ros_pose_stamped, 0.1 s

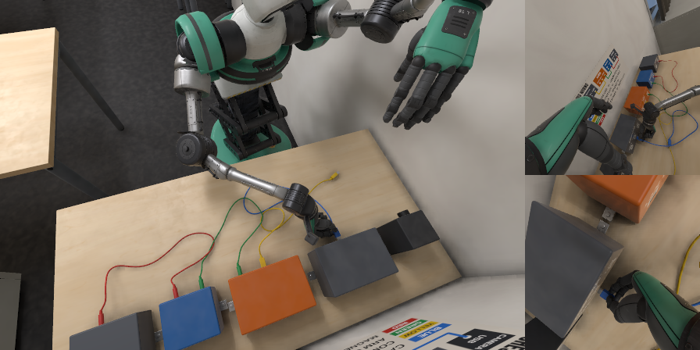R 715 -57 794, 41 85 -33, 9 -40 -91, 0, tips 22 55 118, 22 73 127, 4 68 126, -9 33 68, -19 34 62. L 595 -11 1220, 4 -7 -100, -61 79 -8, 96, tips 15 12 123, 21 -106 124, 4 -106 125, -13 -107 122, -28 -104 102. Base. Camera 740 -381 1516, -36 26 -90, 49 87 6
right_pose: {position: {x: 0.7152, y: -0.0568, z: 0.7945}, orientation: {x: -0.813, y: 0.078, z: -0.199, w: 0.542}}
right_gripper: {position: 0.0004}
right_thumb: {thumb_x: 0.0219, thumb_y: 0.0549, thumb_z: 0.1176}
right_index: {index_x: 0.0221, index_y: 0.0728, index_z: 0.1270}
right_middle: {middle_x: 0.0040, middle_y: 0.0679, middle_z: 0.1258}
right_ring: {ring_x: -0.0092, ring_y: 0.0331, ring_z: 0.0678}
right_little: {little_x: -0.0194, little_y: 0.0339, little_z: 0.0618}
left_pose: {position: {x: 0.5947, y: -0.0111, z: 1.2196}, orientation: {x: -0.325, y: 0.945, z: -0.040, w: 0.008}}
left_gripper: {position: 0.0960}
left_thumb: {thumb_x: 0.0151, thumb_y: 0.0120, thumb_z: 0.1231}
left_index: {index_x: 0.0211, index_y: -0.1057, index_z: 0.1242}
left_middle: {middle_x: 0.0040, middle_y: -0.1062, middle_z: 0.1253}
left_ring: {ring_x: -0.0125, ring_y: -0.1069, ring_z: 0.1215}
left_little: {little_x: -0.0281, little_y: -0.1044, little_z: 0.1022}
base: {forward: 0.0000, left: 0.0000, turn_left: 0.000}

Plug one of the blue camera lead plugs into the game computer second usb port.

right_pose: {position: {x: 0.7194, y: -0.0578, z: 0.7950}, orientation: {x: -0.813, y: 0.081, z: -0.196, w: 0.543}}
right_gripper: {position: 0.0000}
right_thumb: {thumb_x: 0.0231, thumb_y: 0.0671, thumb_z: 0.1101}
right_index: {index_x: 0.0213, index_y: 0.0581, index_z: 0.1239}
right_middle: {middle_x: 0.0041, middle_y: 0.0629, middle_z: 0.1243}
right_ring: {ring_x: -0.0096, ring_y: 0.0326, ring_z: 0.0675}
right_little: {little_x: -0.0183, little_y: 0.0342, little_z: 0.0622}
base: {forward: 0.0002, left: -0.0001, turn_left: 0.000}
